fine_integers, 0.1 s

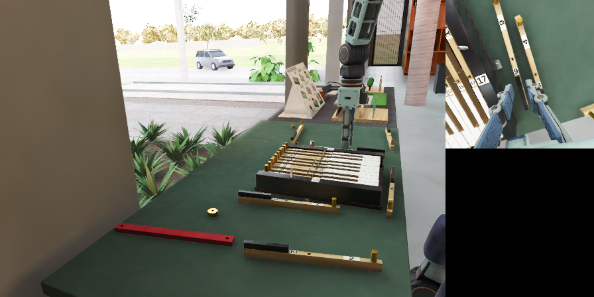R 338 -248 53, 0 -1 -100, -8 -100 1, 28. Base. Camera 243 867 405, 42 -85 -32, -90 -43 -5
33842,-24845,5326,31316,-1258,33,2843,0,0,0

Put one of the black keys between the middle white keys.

33822,-24746,3826,31317,-1305,43,2841,0,-20,0
